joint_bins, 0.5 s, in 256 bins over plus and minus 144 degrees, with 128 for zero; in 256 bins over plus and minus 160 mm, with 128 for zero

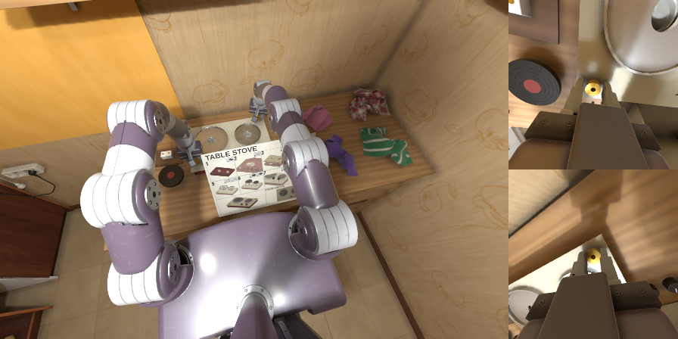R joints 1 79 6 35 1 44 18, 689 -200 81, 26 0 -97, -33 -94 -9, 27. L joints -7 44 31 75 0 29 4, 500 134 75, 1 0 -100, -4 -100 0, 36. Torso joints 774. Base. Camera 8 -16 831, 46 -11 -88, -23 -97 0

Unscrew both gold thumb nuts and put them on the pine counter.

128 127 128 128 128 128 117 43 128 128 128 128 128 128 75 98 128 128 128 128
